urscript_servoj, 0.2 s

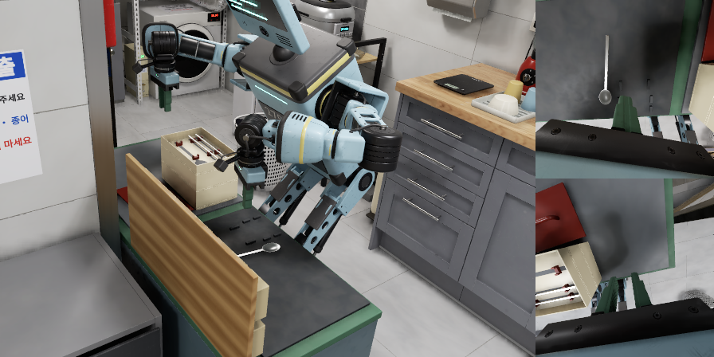R joints 131 52 -78 119 104 -103 -110, 433 -225 206, 0 0 -100, 0 -100 0, 24. L joints 140 61 -103 115 99 -88 36, 466 302 135, 0 0 -100, -29 -96 0, 0. Torso joints 325. Base. Camera 1186 1276 903, -54 -68 -49, -80 59 8
servoj([2.2870, 0.9022, -1.3698, 2.0851, 1.8154, -1.7987, -1.9172]) # right
rq_move(199) # right
servoj([2.4471, 1.0667, -1.8061, 2.0099, 1.7192, -1.5401, 0.6318]) # left
rq_move(255) # left
set_torso([0.325])
set_base([0.000, 0.000, 0.0000])

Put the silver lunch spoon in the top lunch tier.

servoj([2.2872, 0.9010, -1.3700, 2.0846, 1.8154, -1.7987, -1.9164]) # right
servoj([2.4249, 1.0866, -1.8160, 1.9991, 1.6947, -1.5234, 0.6279]) # left
rq_move(204) # left
set_base([0.000, 0.000, -0.0002])
